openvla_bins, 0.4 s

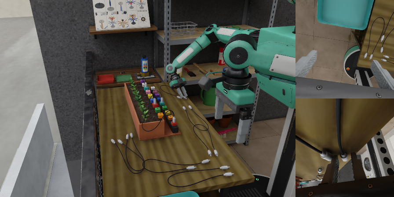R 249 -19 1656, 40 89 -22, 84 -26 47, 25. L 223 75 660, 3 89 45, -20 -43 88, 110. Base. Camera 1569, -2 -89 -45

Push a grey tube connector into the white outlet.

128 128 128 128 128 128 0 128 128 128 128 128 128 255 128 128 128
